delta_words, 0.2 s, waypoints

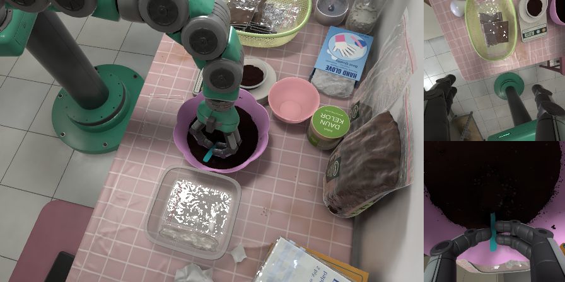R -53 689 284, -15 94 -32, 91 1 -42, 3, tips 0 -12 129, 12 8 131, -12 8 131. L -91 383 800, 0 100 0, -54 0 -84, 126, tips 0 75 145, 12 -74 147, -12 -74 147. Camera 747, -8 91 40, 100 8 0

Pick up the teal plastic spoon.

R right 2 up 1 away 3 tipaway 8 ccw 1 tipright 4 close 3t500503499i500498499m500497498
